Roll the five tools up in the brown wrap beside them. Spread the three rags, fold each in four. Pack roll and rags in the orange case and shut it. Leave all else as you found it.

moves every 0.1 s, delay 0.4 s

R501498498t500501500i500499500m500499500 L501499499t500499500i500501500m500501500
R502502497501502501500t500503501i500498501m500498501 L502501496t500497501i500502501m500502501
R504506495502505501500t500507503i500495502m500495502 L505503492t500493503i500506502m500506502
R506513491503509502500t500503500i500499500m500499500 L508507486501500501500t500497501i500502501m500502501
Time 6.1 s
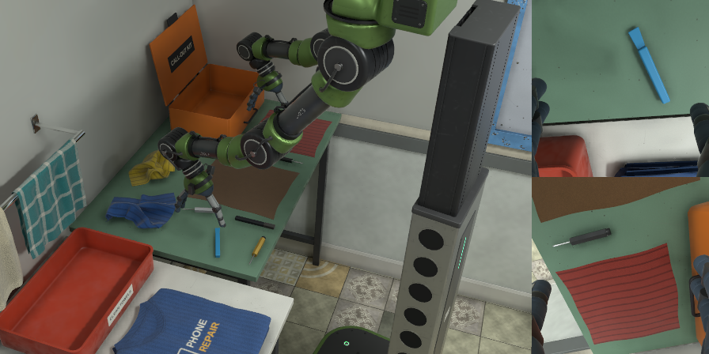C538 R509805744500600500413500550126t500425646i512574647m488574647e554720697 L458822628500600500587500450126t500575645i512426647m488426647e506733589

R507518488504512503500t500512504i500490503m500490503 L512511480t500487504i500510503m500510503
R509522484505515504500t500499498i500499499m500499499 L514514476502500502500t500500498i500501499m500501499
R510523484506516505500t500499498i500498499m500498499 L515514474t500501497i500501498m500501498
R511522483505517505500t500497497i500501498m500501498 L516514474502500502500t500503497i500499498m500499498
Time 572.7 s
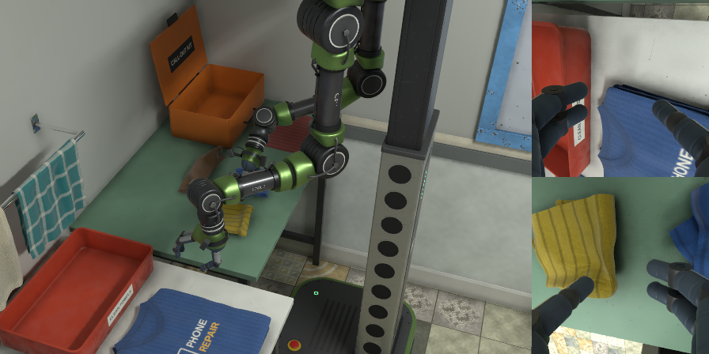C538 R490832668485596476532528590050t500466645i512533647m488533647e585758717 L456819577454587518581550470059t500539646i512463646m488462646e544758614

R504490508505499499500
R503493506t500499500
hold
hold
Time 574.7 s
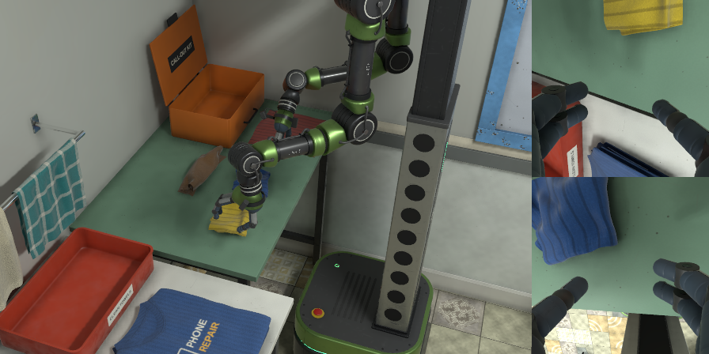C538 R518826716487598486531518593060t500461645i512538647m488538647e613757759 L482818619453587517581550470059t500539646i512463646m488462646e569758654

hold
hold
hold
hold
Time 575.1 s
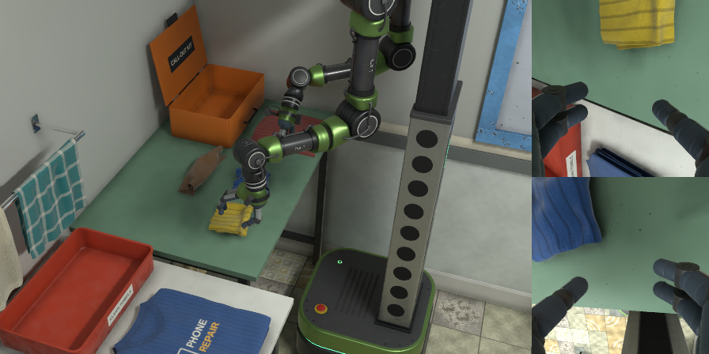C538 R519826717487598486531517593060t500461645i512538647m488538647e614757761 L483818620454587517581550470059t500539646i512463646m488462646e570758656

hold
hold
hold
hold
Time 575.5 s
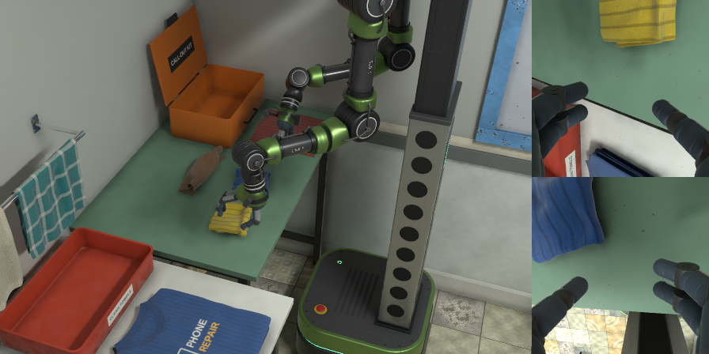C538 R519826717487598486531517593060t500461645i512538647m488538647e614757760 L483819620454587518581550470059t500539646i512463646m488462646e570758656

hold
hold
R503500507501497501500 L503499509
R504501513502494501500 L505500519500500499500
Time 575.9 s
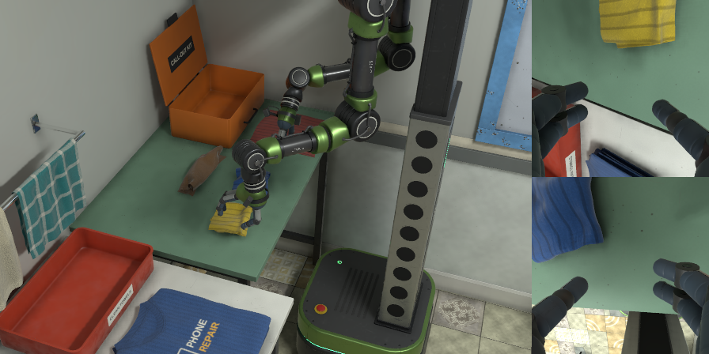C538 R519826717487598486531517593060t500461645i512538647m488538647e614757761 L482819620454587518581550470059t500539646i512463646m488462646e570758656

R505502522503490501500 L508502532499500498500
R506502529505487501500 L510503542499500498500
R507502533505485502500 L512503548499500498500
R507502535506485502500 L512503549499500498500m500501500
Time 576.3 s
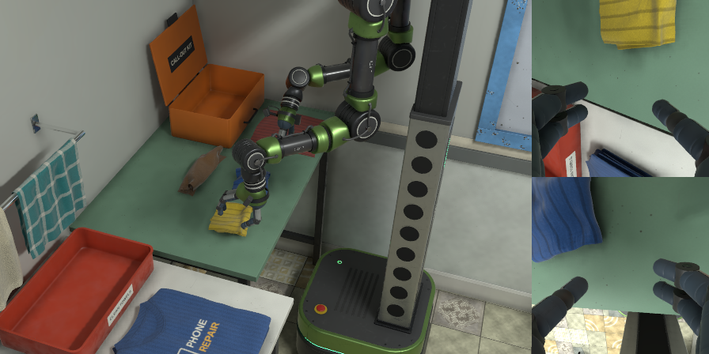C538 R519826718487598487529517594060t500461645i512538647m488538647e614757760 L483819622454587518581549470059t500539646i512463646m488462646e570758657

R507503534506485502500 L512503549499500498500
R507503534506484501500t500501500i500499500m500499500 L512504549500500498500
R507503534506484501500 L512503549500500497500
R507503534506484501500 L512504549500500497500t500499500i500501500
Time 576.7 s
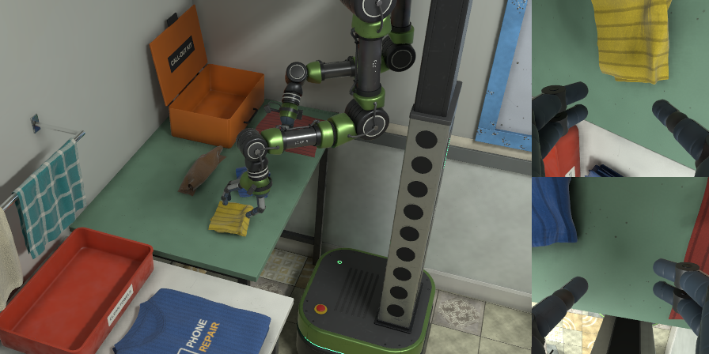C538 R521827728487599490514512598060t500461645i512538647m488538647e615757760 L486820636456588516583547469059t500539646i512463646m488462646e577757658

R507503534506485501500 L512504549499500497500
R507503534506485501500 L513504549499500496500
R507503533506485501500 L514504549499501496500
R508503533506484501500 L514504548500501495500
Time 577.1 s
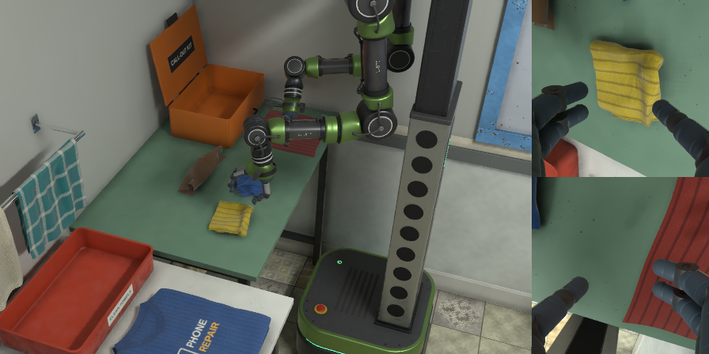C538 R524828741487599494494505600059t500462645i512537647m488537647e615757758 L490821654459590514584544469059t500539646i512463646m488463646e584756657

R507503532505484501500 L515505548500500495500
R507503531505484500500 L515505548499500495500
R507503530505484499500 L515505548499500495500
R508503529505484499500 L514504548499501495500
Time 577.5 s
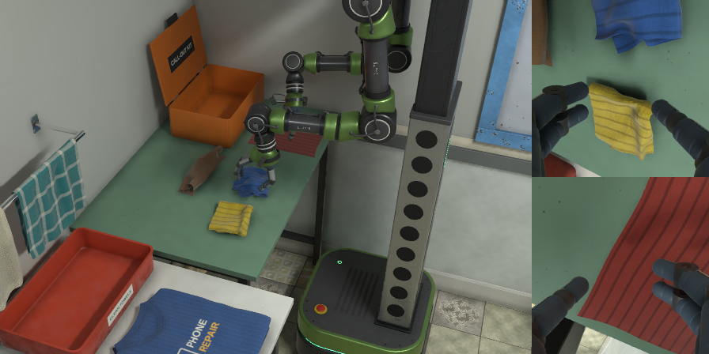C538 R526829754486599499473497596059t500462645i512537647m488537647e613758757 L495823673464592512587538468058t500538646i512463646m488463646e584756651

R508503529505484499500 L514504548499500495500
R507503529505484499500 L514504549499500495500
R507503529506484498500 L515505548499500494500
R508504529506485498500 L515505548499501494500
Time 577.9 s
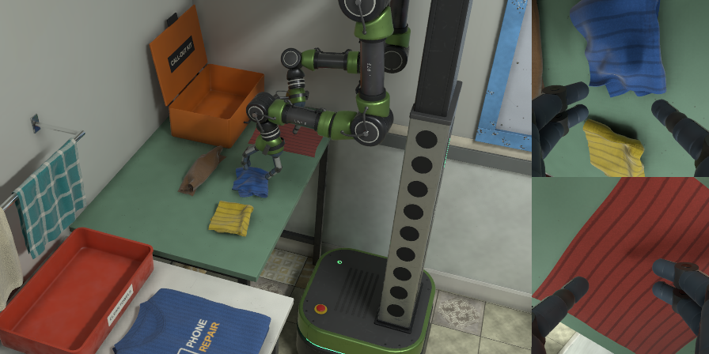C538 R528831764486599501457493590058t500462645i512537647m488537647e611758757 L500825688469594511589533467058t500538646i512463646m488463646e580757650

R508503529505485498500 L515504548499501494500
R507503529505484499500 L514504548499500495500
R507503529505484499500 L514505548499500495500
R508504528505484498500 L514506548499500494500
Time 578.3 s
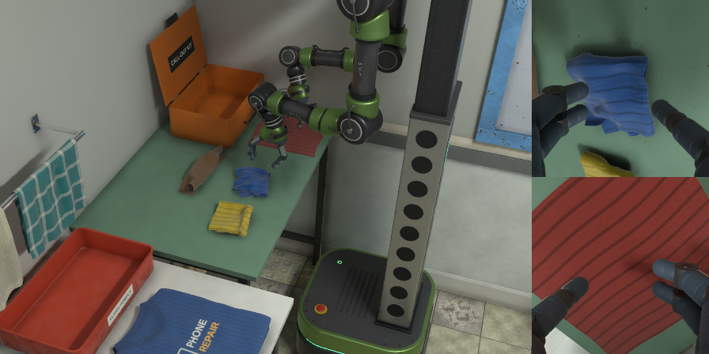C538 R531832775487599504440489579058t500462645i512537647m488537647e608758758 L505827705475596508590527467058t500538646i512463646m488463646e572758652

R508505528504484498500 L515508547499500494500
R507505528503484497500 L515509546499500494500
R506506527503485496500 L515511545499500494500
R506508526502485495500 L515513545498500493500
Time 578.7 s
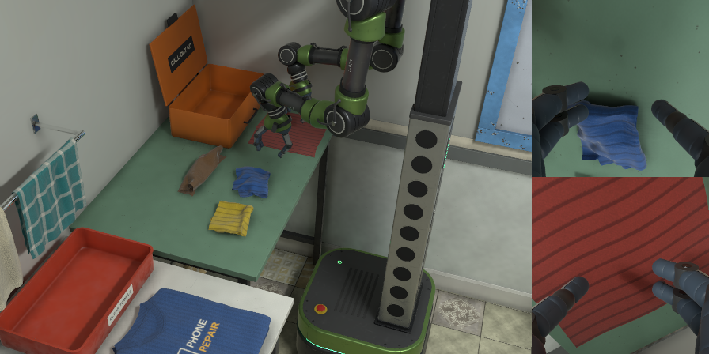C538 R533833785487599507425485565058t500462645i512537647m488537647e606758759 L510829722481598506592520466058t500538646i512463646m488463646e563758660

R506511524501487494500 L514516542498500493500
R505513522499488493500 L512519538498500494500
R505512517499491493500 L510519530499500495500
R504510512499493494500 L507516520500500496500
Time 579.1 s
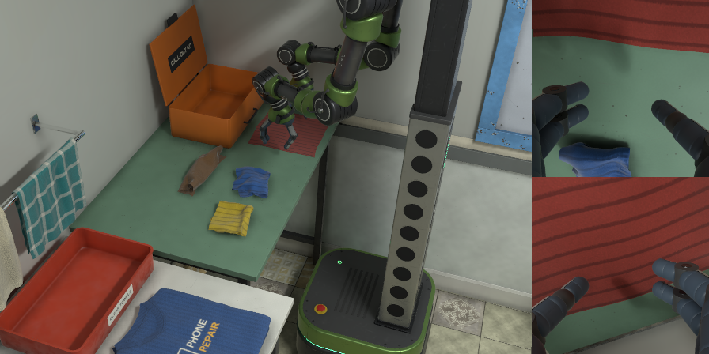C538 R536836795489599508414487549058t500462645i512537647m488537647e602758761 L516833739488599504593513466058t500538646i512463646m488463646e556755672

L504509510
R501502501
hold
hold
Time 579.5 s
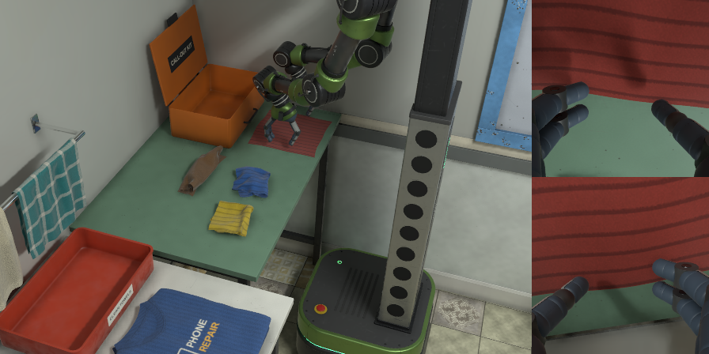C538 R538840803496600506407494536058t500462645i512537647m488537647e596757765 L520839752495600501594505466058t500538646i512463646m488463646e548750688

hold
hold
hold
R500500498 L500500499
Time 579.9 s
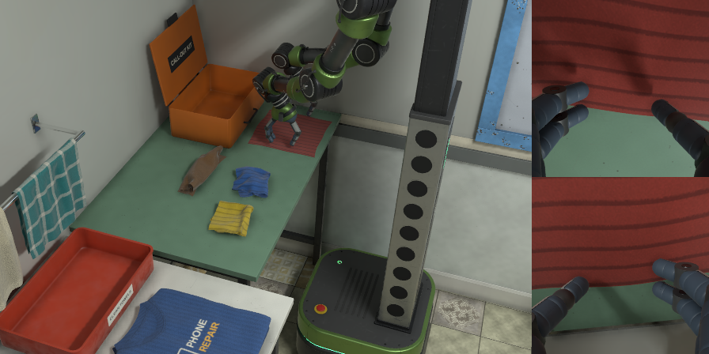C538 R538841804498600506406496534058t500462645i512537647m488537647e594757766 L521841754496600501594504466058t500538646i512463646m488463646e546748692

hold
R500499498
hold
R500499499
hold
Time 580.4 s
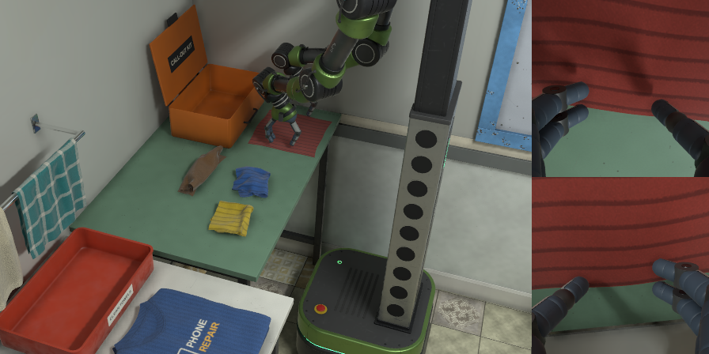C538 R538842804498600506406496534058t500462645i512537647m488537647e594757766 L521841754496600501594504466058t500538646i512463646m488463646e546748692

hold
R501500499 L500500499
R501501499t500501500i500499500m500499500 L501501498t500499500
R502503499500500499500 L501503498m500501500
R502504499 L502504498500500499500
R502504499t500504500i500497500m500497500 L502504498i500501500
R502504499t500501500i500499500m500499500 L502504498t500499500
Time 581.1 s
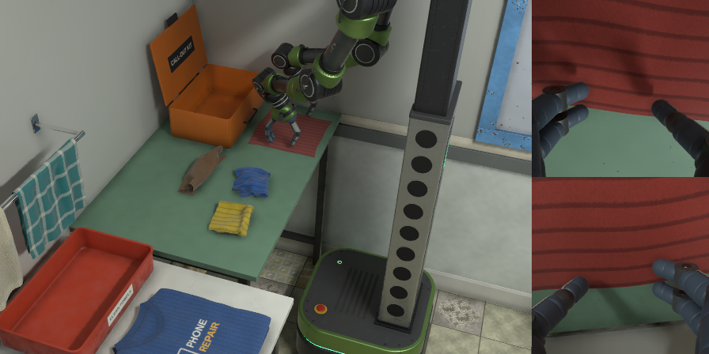C538 R538842804498600506406496534058t500462645i512537647m488537647e593757766 L521841754496600501594504466058t500538646i512463646m488463646e546748692

R502504499t500504500i500497500m500497500 L502505498t500496499i500503500m500503500
R502504499499500500500t500499500i500499500m500499500 L502504498t500499500i500501500m500501500
R502504499t500499500i500500499m500500499 L501503498
Ri500501500m500501500 L501503498
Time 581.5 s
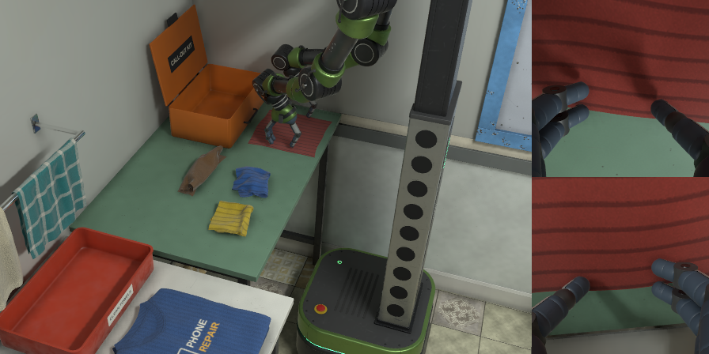C538 R538843804499600506406497534056t500463645i512536647m488536647e593756766 L521843753497600501594503466057t500537646i512463646m488463647e546747692

hold
R501502499t500497500 Lt500501500
Rt500497501
L501501499
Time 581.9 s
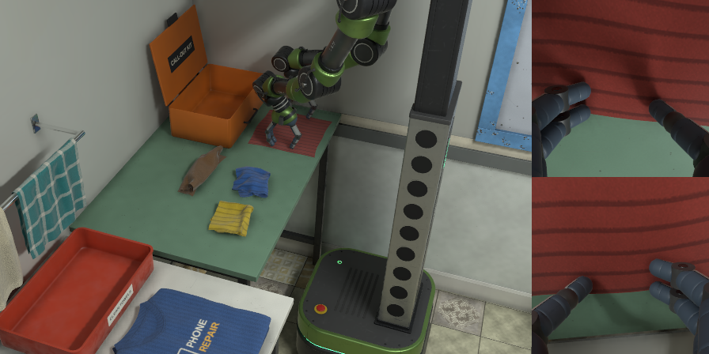C538 R539844804499600505406498534052t500465645i512534647m488534646e592756767 L521844753497600501594503466054t500536645i512465646m488465647e545747693

Rt500496501
Rt500502501i500496500m500496500 Lt500497500i500504500m500504500
Rt500504500 Li500502500m500503500
Rt500513497i500490498m500490498 Lt500490499i500508499m500508499
Rt500522494i500484496m500484496 Lt500498500i500502500m500502500
Ri500485497m500486497 Lt500490498i500508499m500508499
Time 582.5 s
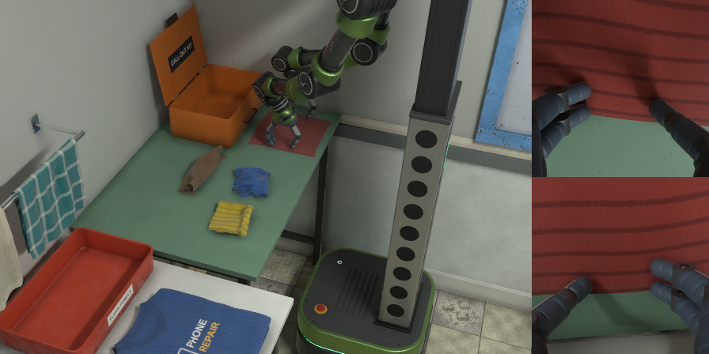C538 R539845804500600504406498534053t500465645i512535647m488536647e592756767 L521845753498600501594502466053t500536645i512465646m488465647e545747693

Rt500509499i500492499m500492499 Lt500502501i500499500m500499500
Rt500486505i500508503m500508503 Lt500503501
Rt500486505i500509503m500508503 Lt500499501i500501500m500502500
Rt500488503i500510503m500507502 Lt500490498i500509499m500509499
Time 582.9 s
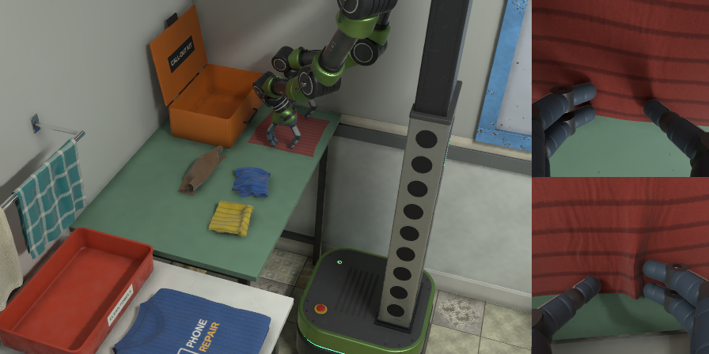C538 R539845803500600504406498534031t500477643i512526645m488525645e592756767 L522845753498600501594503465042t500530645i512470646m488470646e545747693

Rt500492502i500506502 Lt500482495i500515497m500515497
Rt500493502i500505501 Lt500481494i500515496m500515496
R501502499t500501501i500499500m500498500 Lt500505502i500497501m500497501
Rt500510498i500491498m500491498 L500500499t500510505i500494503m500494503
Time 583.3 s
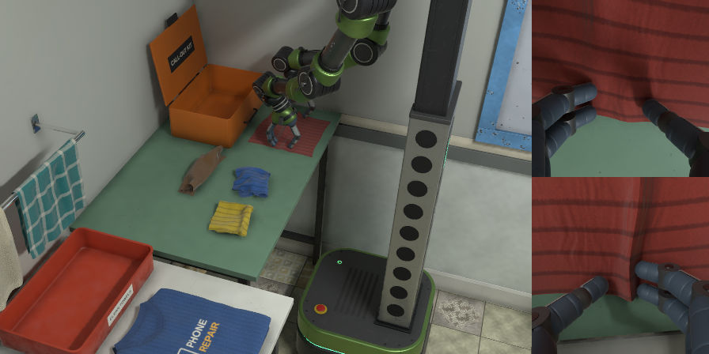C538 R539845804499600505406498534029t500478644i512524646m488524646e592756767 L521845753498600501594503466041t500529645i512471646m488471646e545747693

R501503499t500518494i500484496m500485496 L500501499t500507504i500495503m500495503
Rt500520492i500483495m500484495 Lt500494499i500505499m500505499
Rt500515494i500486496m500487496 L501501499t500501501i500501500m500500501
Rt500509497i500490497m500491498 Lt500494498i500506498m500506498
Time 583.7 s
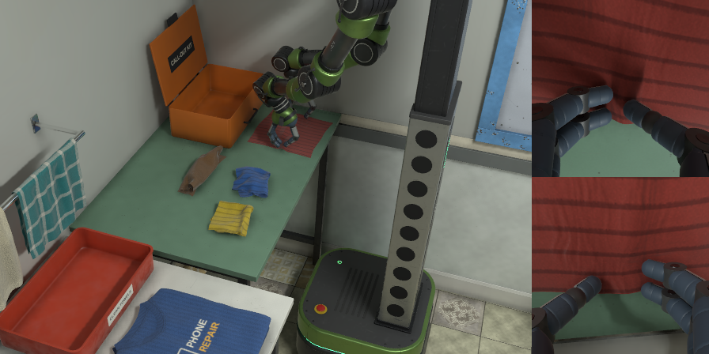C538 R539845804499600505406498534036t500474645i512528647m488526646e592756767 L521845753497600501594503466011t500513641i512484643m488484644e545747693

R501499499t500503501i500495500m500495500 Lt500487495i500511497m500511497
Rt500499502i500499501m500499501 Lt500484494i500513496m500513496
Rt500506499i500494499m500494499 Lt500487494i500511496m500512496
Lt500491496i500509497m500509497
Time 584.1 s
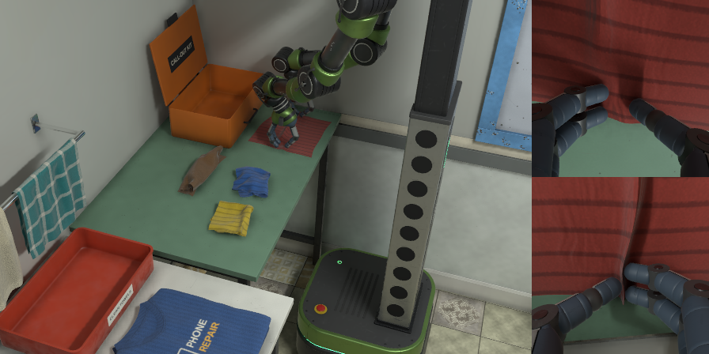C538 R539846804499600504406498534000t500494638i512510642m488510642e592756767 L521845753497600501594503466018t500517644i512481645m488481645e545747693

Rt500508498i500492498m500493498 Lt500492497
Rt500509496i500491497m500491497 Li500508498m500508498
Rt500510495i500490496m500490496 Lt500492497
Rm500489496 Lt500491496i500509497m500509497
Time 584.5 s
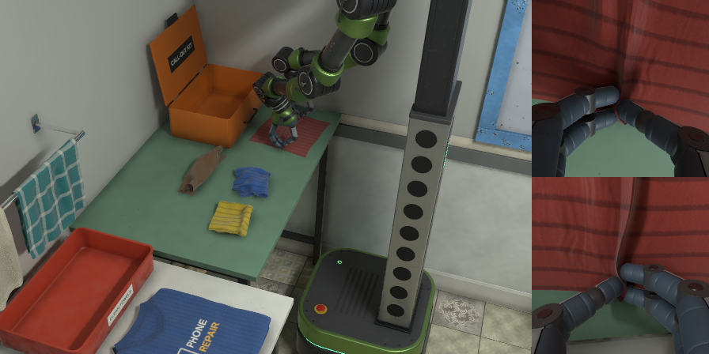C538 R539845803499600505406498534000t500495640i512508643m488508643e592756767 L521845753497600501594503466000t500505639i512491643m488491643e545747693

Ri500490496 Lt500490496i500510497m500510497
Rt500511495 Lm500510496
Li500510496
Ri500490496 Lt500489495i500511496m500511496
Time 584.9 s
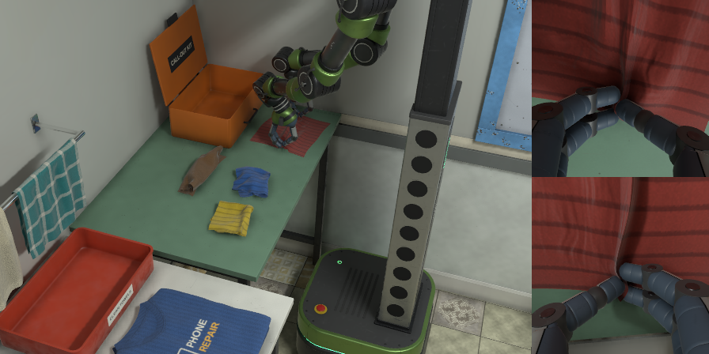C538 R539845803499600505406498534000t500495641i512508644m488508644e592756767 L521845753497600501594503466000t500505640i512491644m488492644e545747693

Ri500489496
Rm500489495 Lm500511495
Lt500488494m500511495
Rt500512494 Li500511495
Rt500511494
Rt500506497i500493497m500493497 Lt500493497i500507497m500507497
Rt500496501i500501500m500501500 Lt500503502i500499500m500499500
R501500499t500489504i500507502m500507502 Lt500510504i500494502m500493502
Rt500488504i500508502m500508502 Lt500512504i500493502m500492502
Rt500490504i500509503m500508502 Lt500511503i500493502
Rt500488503i500511502m500509501 Lt500511502i500492501m500491501
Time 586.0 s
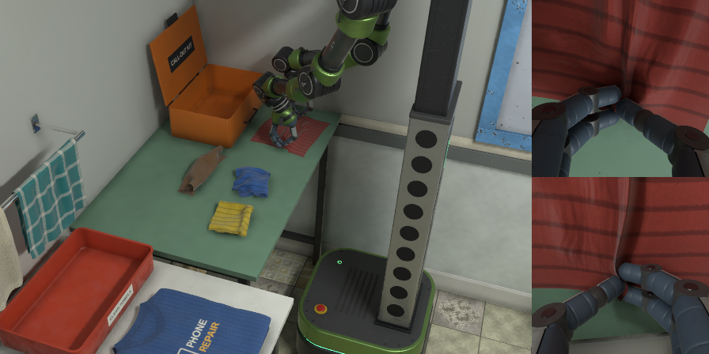C538 R539845803499600505406497534000t500495641i512507644m488507644e592756767 L521845753497600501594503466000t500505641i512492645m488493645e545747693

Rt500485503i500513502m500511501 L501500499t500514502i500489501m500488501
R501501499m500504500
Rt500480501i500516500m500508500 L501500498t500518501i500490500m500486500
Rt500481501i500514500 Lt500516500i500495500m500492500
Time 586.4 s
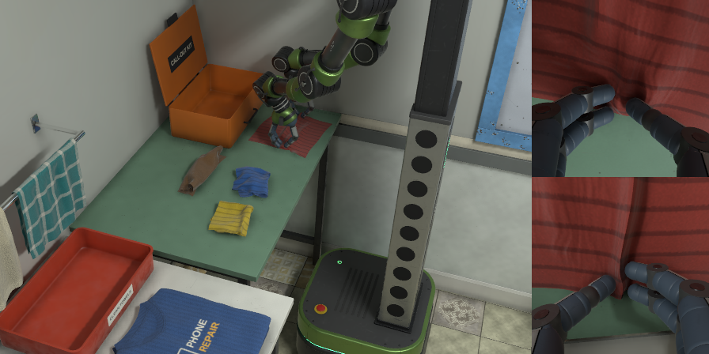C538 R539845803499600505406498534011t500487644i512514646m488515646e592756767 L521845753497600501594503466011t500515645i512485646m488487646e545747693

Rt500484500i500510499m500505500 Lt500514500m500497500
R502501499t500488500i500501500m500504500 L501500499t500510500i500498500m500499500
R502499499t500495500m500499500 L501498499t500504500i500502500m500501500
R502497499t500501500i500498500m500505500 L501496499t500498499i500504499m500503499
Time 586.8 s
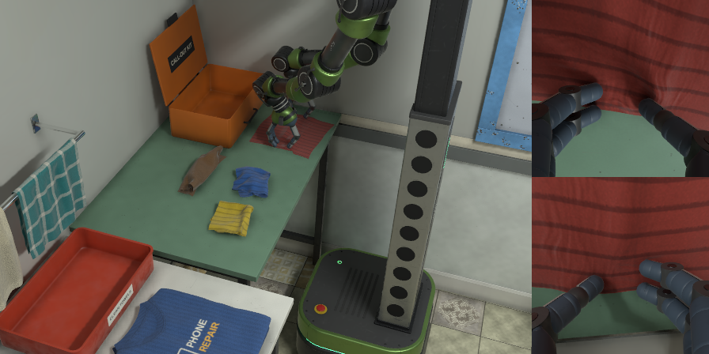C538 R539844804499600505406498534042t500470646i512531647m488525647e592756767 L521845753497600501594503466042t500532646i512473647m488471647e545747693

R505496497t500503500 L497495501t500495499i500502499m500501499
R508495496t500502500i500501500m500506500 L493495502t500497500i500495500m500497500
R511497495t500502500 L491496502i500491501m500493501
R509498496 L492498502
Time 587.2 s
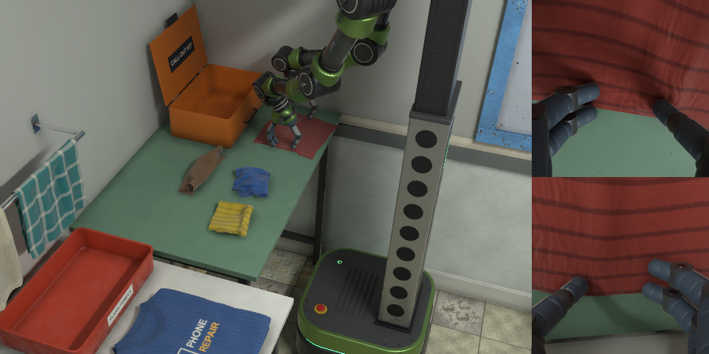C538 R539844804499600504406498534052t500462645i512533647m488528647e593756767 L521844753497600501594503466048t500538645i512474647m488472647e545747693

R506499497 L494499501i500495500m500496500
hold
hold
hold
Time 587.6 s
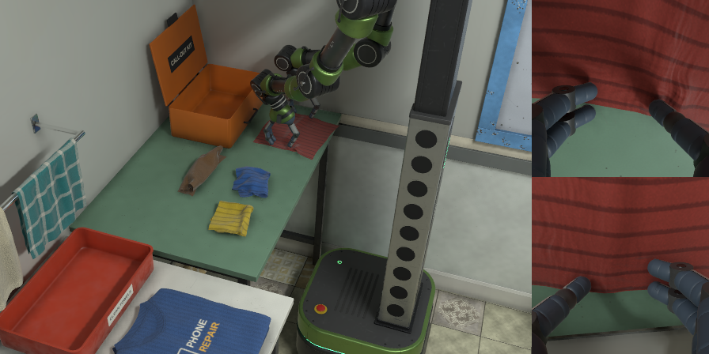C538 R542843803499600505406498534052t500464645i512533647m488533647e595757765 L519843754497600501594503465049t500535645i512469647m488468647e544746694

hold
hold
hold
L502499499
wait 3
R502499499500501500500 L503500498500501500500i500501500
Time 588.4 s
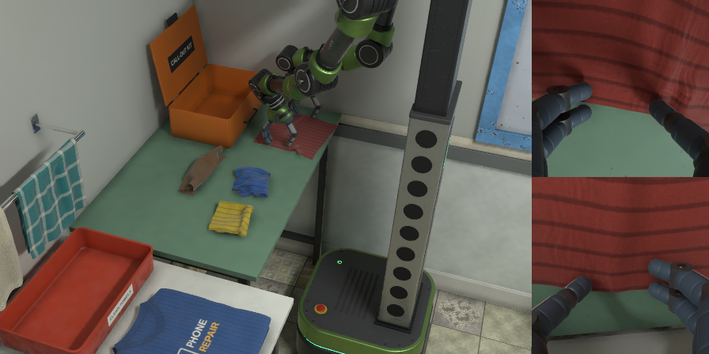C538 R542843802499600505406498534052t500465645i512534647m488533647e596757764 L518843754497600501594503466052t500535645i512466647m488466647e543745695

R504499498500503500500 L506499497500503500500t500495499i500504499m500504499
R507499497500504500500 L510499497500504500500t500497500i500503500m500503500
R508500497500505500500 L512499496500505500500t500495499i500505499m500504499
R509500497500506501500 L513499496500506500500t500498500i500502500m500502500
R508500497500506501500 L513500497500506500500t500496500i500503500m500503500
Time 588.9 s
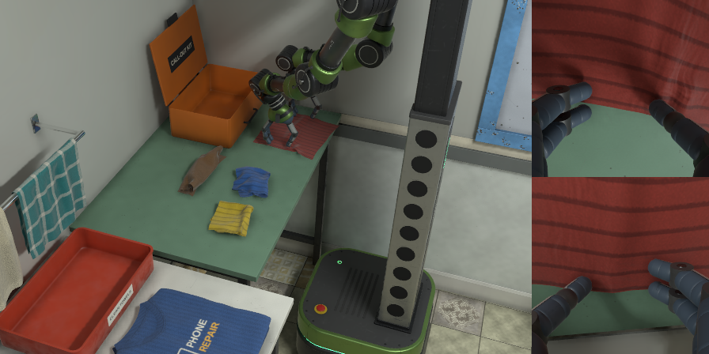C538 R542843802499600505406498535052t500465645i512534647m488533647e596757764 L518843754497600501594503465052t500535645i512466647m488466647e543745695

R507501497 L511501498500504500500t500490498i500507499m500508499
R504502498500503500500 L508502498499503500500t500498500i500502500m500502500
R502502499 L504503498t500503501i500498501m500499501
R501503499 L502503499500501500500
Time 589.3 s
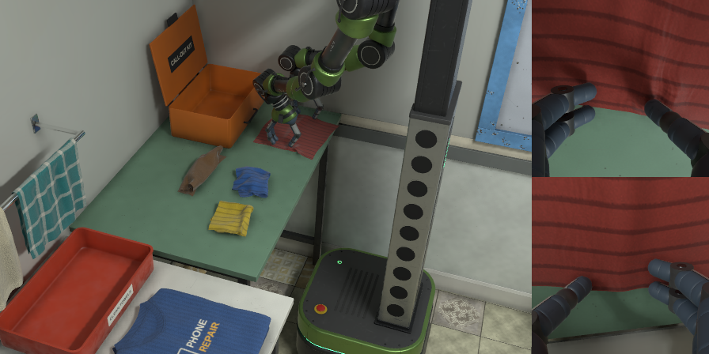C538 R545843802499600504408497540052t500465645i512534647m488533647e598757764 L522843753497600501592503460044t500531645i512470646m488470646e546747693

L501503499
R501502499 L501502499
hold
hold
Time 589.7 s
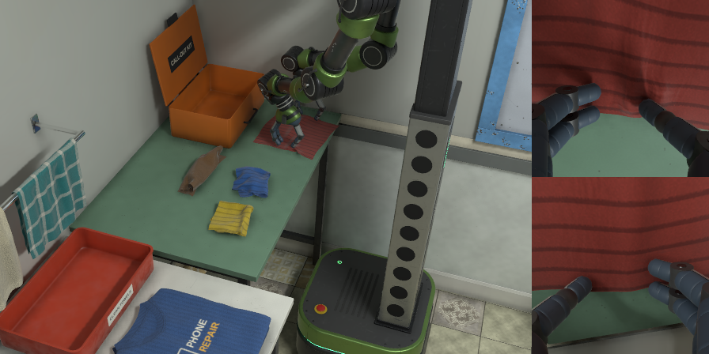C538 R547844801499600504410497544052t500465645i512534647m488533647e600757763 L525844753497600500590502456038t500528645i512472647m488472646e547747693

Rt500504501i500496500m500496500 Li500501500m500501500
Rt500507499i500494499m500494499 Lt500496499i500505499m500504499
Rt500516496i500487497m500488497 Lt500498501i500503500m500502500
Rt500522494i500483496m500483496 L500500499t500494499i500505499m500505499
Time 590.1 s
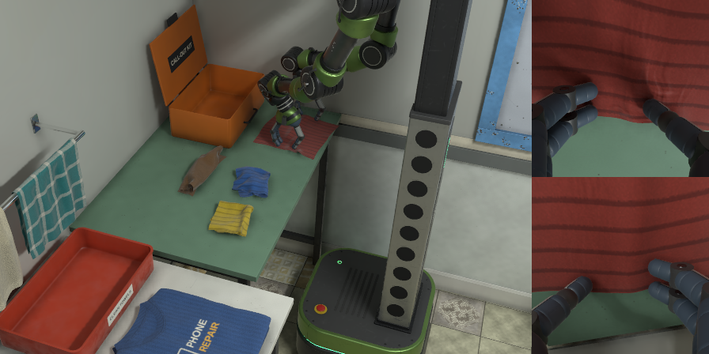C538 R547845801499600504410497544051t500465645i512534647m488533647e599757763 L525844753497600501590503456041t500530645i512471647m488472647e547747693

Rt500514497i500488498m500489498 Lt500500501i500499500m500499500
Rt500504500i500494500m500495500 Li500499500m500499500
Rt500499502m500499501
Rt500497502i500501501m500500501 Lt500498500i500502500m500501500
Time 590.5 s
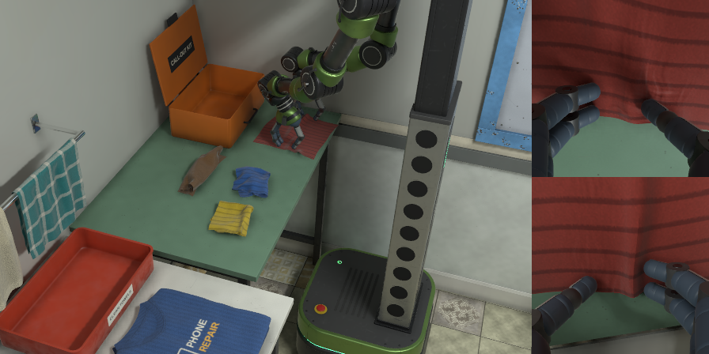C538 R547845801499600504410498544038t500472644i512528646m488527646e599757763 L525845753498600501590503456036t500528645i512474647m488474646e547747693

Rt500494503i500504502m500504502 Lt500492498i500507499m500506499
Rt500490503i500508502m500508502 Lt500497499i500502500m500501500
Rt500490503i500509502m500508502 Lt500491498i500506499m500506499
Rt500491502i500508501 Lt500503501i500499501m500499501
